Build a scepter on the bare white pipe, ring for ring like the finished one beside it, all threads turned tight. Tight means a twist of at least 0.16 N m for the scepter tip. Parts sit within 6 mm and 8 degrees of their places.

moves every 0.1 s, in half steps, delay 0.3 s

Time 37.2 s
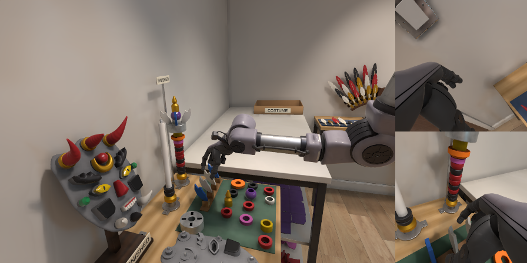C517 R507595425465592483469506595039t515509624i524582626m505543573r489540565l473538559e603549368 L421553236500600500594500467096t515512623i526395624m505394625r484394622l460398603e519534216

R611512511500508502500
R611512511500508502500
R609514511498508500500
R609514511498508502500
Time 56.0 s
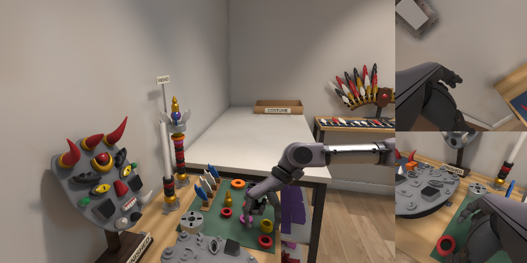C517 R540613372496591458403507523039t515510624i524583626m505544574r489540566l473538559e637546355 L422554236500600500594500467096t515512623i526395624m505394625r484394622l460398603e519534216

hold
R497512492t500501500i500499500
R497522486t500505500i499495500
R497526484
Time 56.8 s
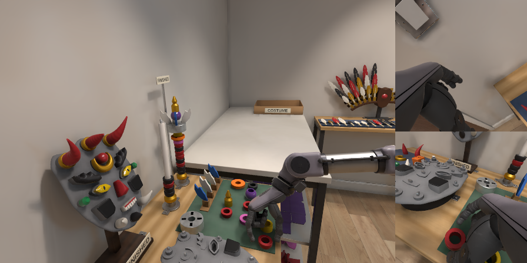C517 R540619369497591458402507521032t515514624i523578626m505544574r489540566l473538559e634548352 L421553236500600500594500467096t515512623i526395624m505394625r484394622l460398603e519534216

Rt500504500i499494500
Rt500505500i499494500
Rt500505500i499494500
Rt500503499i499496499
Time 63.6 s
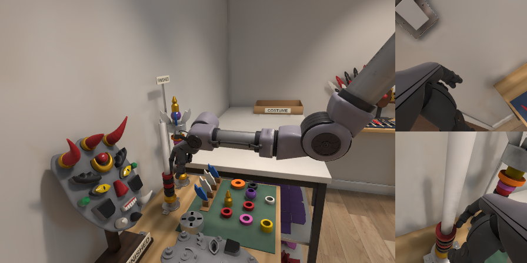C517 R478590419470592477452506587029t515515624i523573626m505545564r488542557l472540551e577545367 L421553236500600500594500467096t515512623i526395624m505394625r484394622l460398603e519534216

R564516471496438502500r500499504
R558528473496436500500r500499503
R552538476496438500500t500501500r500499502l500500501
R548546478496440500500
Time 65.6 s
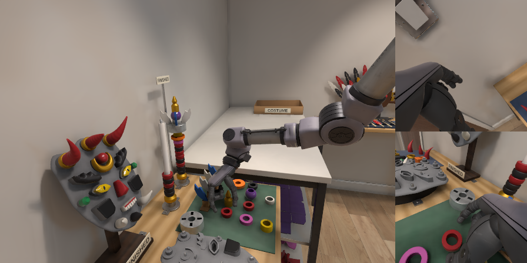C517 R516618402515591460403506478036t515511624i524581626m505543574r489540566l473538560e590542382 L421554236500600500594500467096t515512623i526395624m505394625r484394622l460398603e519534216

Rt500503500i499494500
Rt500504500i499494500
Rt500504500i499494500
Rt500504500i499494500
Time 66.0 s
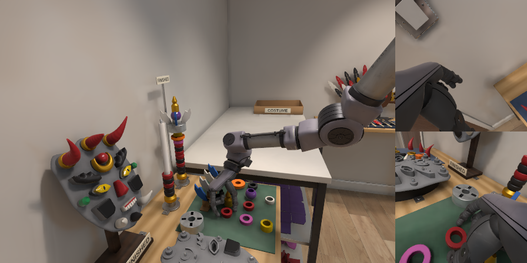C517 R516620401515591460403506478029t515515624i523574626m505543574r489540566l473538560e589542381 L421553236500600500594500467096t515512623i526395624m505394625r484394622l460398603e519534216

Rt500504500i499493500
Ri499495498
R500496500t501511498i499489496m500500498r500500498l500500498
R500474500500504500500t502518496i499484494m500500497r500500497
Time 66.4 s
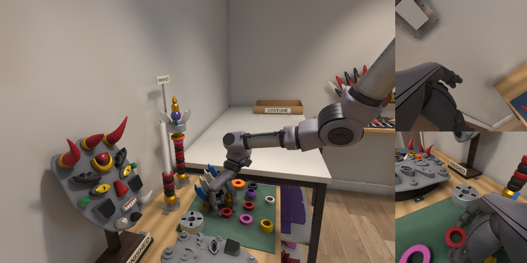C517 R516620401515591460403506478023t515518625i522568626m505543574r489540566l473538560e589542381 L421554236500600500594500467096t515512623i526395624m505394625r484394622l460398603e519534216

R498446502500510500500t502519496m500500497l500500497
R490418505500522500500t502519496i498483495m500500497r500500497
R479398510500530500500m500500497r500500497l500500498
R469392512500538500500t503518496m500500497l500500498
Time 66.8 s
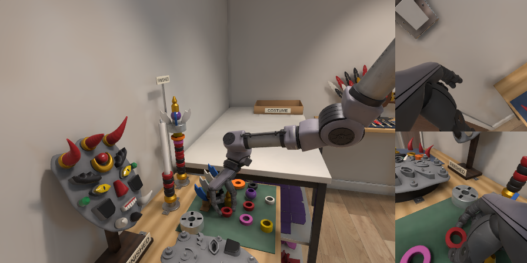C517 R516616401514591460402506480021t514519624i522566625m505543571r489540564l473538558e593543382 L421553236500600500594500467096t515512623i526395624m505394625r484394622l460398603e519534216

R461392515500542500500m500500497r500500497l500500498
R457394515498546500500
R455392516498546500500m500500497r500501497l500501498
R455392518498546500500
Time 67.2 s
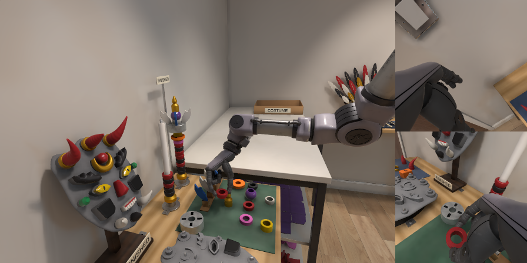C517 R511596403505591459400506503020t513520624i522567626m505543568r489540561l473538555e603543384 L421554236500600500594500467096t515512623i526395624m505394625r484394622l460398603e519534216

R457394515500546500500
R455392516500548500500t504518496m500501498r500501499l500501498
R455394516500546500500
R455394516498546500500
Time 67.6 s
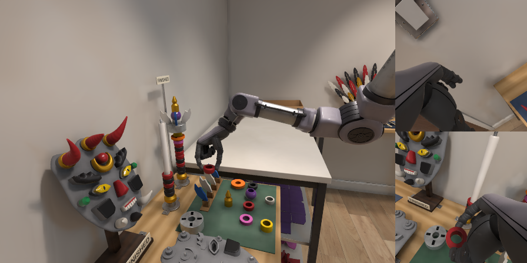C517 R501574407491591459406507534020t514520624i522567626m505544565r488541557l473538553e601542384 L421554236500600500594500467096t515512623i526395624m505394625r484394622l460398603e519534216

R455394516500546500500m500501499r500501499l500501499
R451398516500546500500
R443404519500548500500
R428428524500548500500
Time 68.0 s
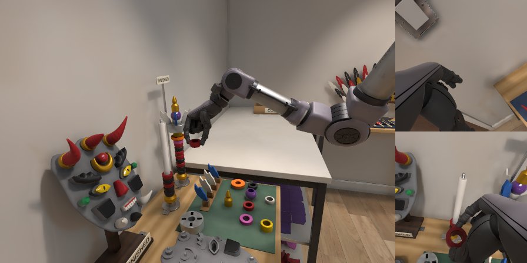C517 R492552410478590463423507563021t514520624i522567626m505545563r488542557l472539551e587542381 L421554236500600500594500467096t515512623i526395624m505394625r484394622l460398603e519534216

R416456527500546498500
R422486522500536498500
R439502517502524500500
R467510511502512500500
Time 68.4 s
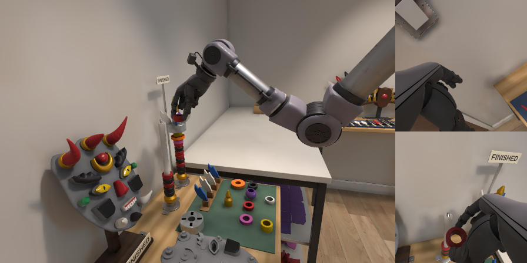C517 R479534415467590473448507585021t514520624i522567626m505545562r488543556l472540551e563536373 L421554236500600500594500467096t515512623i526395624m505394625r484394622l460398603e519534216

hold
hold
R500502500
hold
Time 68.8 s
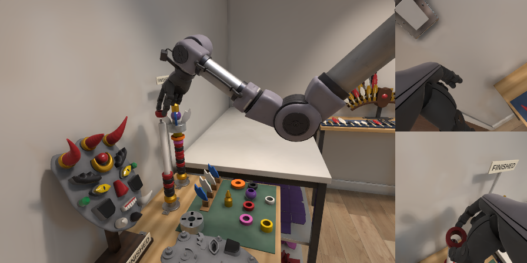C517 R468534418464590478461507592021t514520624i522567626m505545562r488543556l472540551e555532370 L421553236500600500594500467096t515512623i526395624m505394625r484394622l460398603e519534216

hold
R498518500
R496534498
R496540498
R498538498
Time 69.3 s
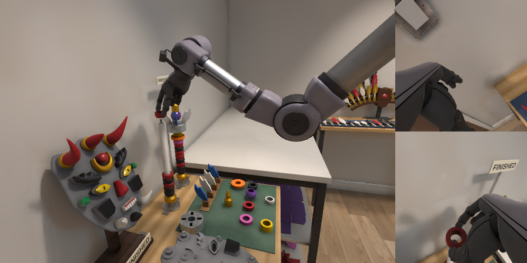C517 R468534418464591478461507592021t514520624i522567626m505545562r488543556l472540551e555532370 L421554236500600500594500467096t515512623i526395624m505394625r484394622l460398603e519534216

R500550500
R500568500
R500590500
R500602500
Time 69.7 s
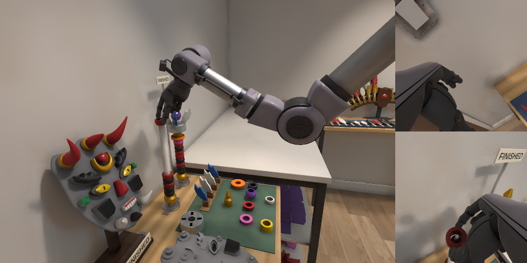C517 R468541418464591478461507592021t514520624i522567626m505545562r488543556l472540551e557534368 L421553236500600500594500467096t515512623i526395624m505394625r484394622l460398603e519534216

R500610500
R500608500
R500606500
R500592500
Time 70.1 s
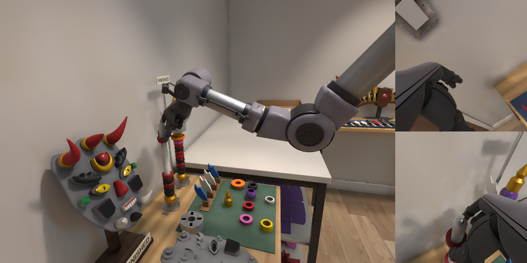C517 R468561418464591478461507592021t514520624i522567626m505545562r488543556l472540551e563539365 L421554236500600500594500467096t515512623i526395624m505394625r484394622l460398603e519534216

R500572500
R500550500
R500522500
hold
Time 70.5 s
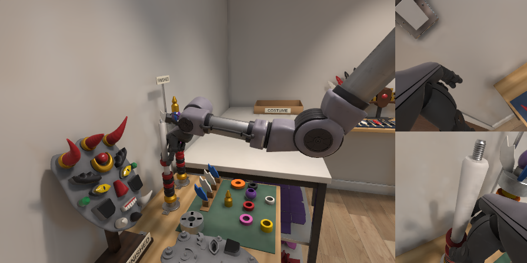C517 R468582418464591478461507592021t514520624i522567626m505545562r488543556l472540551e565540364 L421554236500600500594500467096t515512623i526395624m505394625r484394622l460398603e519534216

hold
hold
R500502498502502496500t502509499i499491498
R500500498504500494500t500499500i500499500
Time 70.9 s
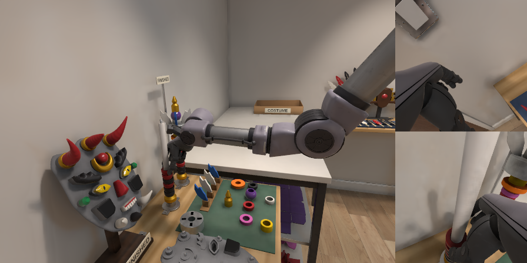C517 R468586418463590478461506592021t515520624i522567626m505545562r488543556l472540551e565540364 L421554236500600500594500467096t515512623i526395624m505394625r484394622l460398603e519534216

R498500498504500494500i500501500
R502502500504500494500
R523502506502504496500t500500499i500501500
R549504514500508498500t500499500i500501500
R580510522500520500500t500495500i500505500m500500501
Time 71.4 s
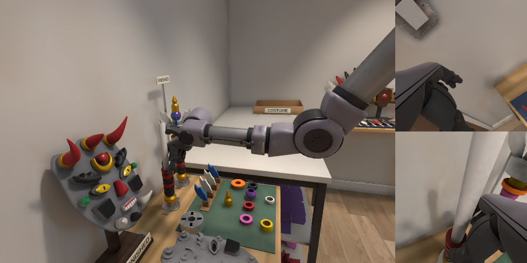C517 R468586418466592480461506592024t515518624i522568626m505545562r488543556l472540551e564540363 L421554236500600500594500467096t515512623i526395624m505394625r484394622l460398603e519534216

R594516523500534502500t500492501i501510500m500499505r500498505l500499504
R600522518500546502500t500491500i501512499m500499506r500499505l501497505
R597526514500552502500i501509500m500500506r500499505l501498506
R595528513502556502500t500498500m500500506r500499505l500499505
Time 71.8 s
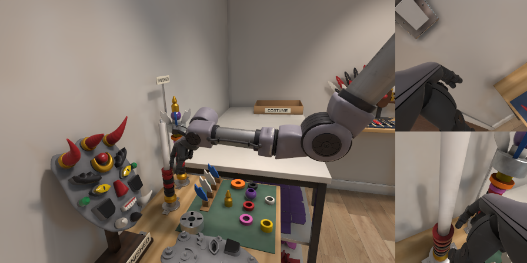C517 R479587422466593484471506596028t515515624i523572626m505545563r488542556l472540551e575545363 L421554236500600500594500467096t515512623i526395624m505394625r484394622l460398603e519534216

R595530513502558502500t500501500m500499505r500499505
R595530511500560500500m500499504l500500502
R595530511500560500500
R593530513500558502500
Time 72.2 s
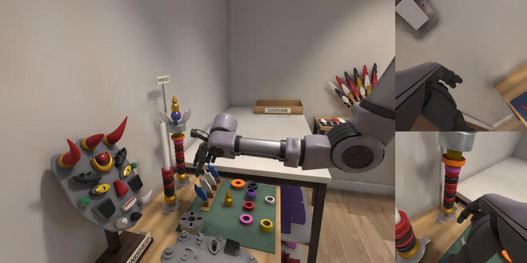C517 R496591425461592496502505600040t514508624i524582626m505545570r489541562l473538557e585549360 L421553236500600500594500467096t515512623i526395624m505394625r484394622l460398603e519534216

R591530513500556502500
R593530513500558500500
R589528511500558500500
R589530511500558500500
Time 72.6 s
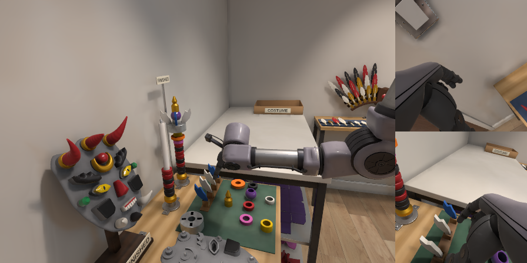C517 R518598428462591514547506588038t515510624i524583626m505543574r489540566l473538559e596551357 L421553236500600500594500467096t515512623i526395624m505394625r484394622l460398603e519534216

R591530513500558500500
R587534513500556500500
R575538512500552500500
R549544512500542500500
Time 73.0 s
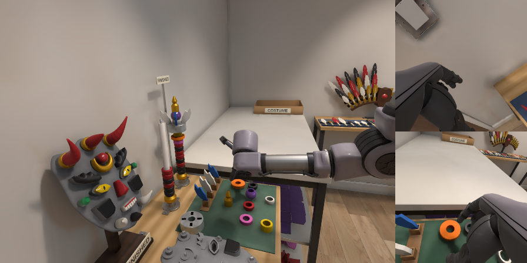C517 R537604431470591529578506562038t515510624i524583626m505543574r489540566l473538559e601551359 L421553236500600500594500467096t515512623i526395624m505394625r484394622l460398603e519534216

R521544512500526500500
R505528508500514500500
hold
R500500500
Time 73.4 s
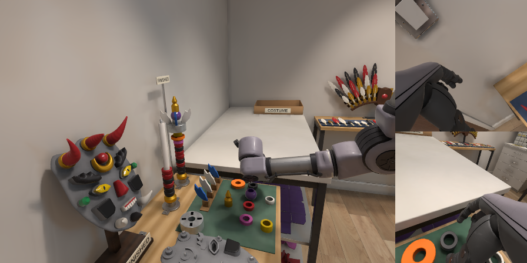C517 R551612434480591537594506534038t515510624i524583626m505544574r489540566l473538559e600551363 L422554236500600500594500467096t515512623i526395624m505394625r484394622l460398603e519534216

hold
hold
hold
R496512506t501503500i500497499
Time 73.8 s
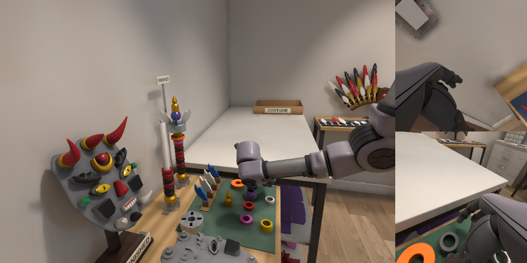C517 R551615435482591538595506530038t515510624i524583626m505543574r489540566l473538559e599551363 L421554236500600500594500467096t515512623i526395624m505394625r484394622l460398603e519534216

R493524513t500504500i499495499
R493526513
R495520508t500503500i500495500
Rt500503500
R500504500t500503500i499496500
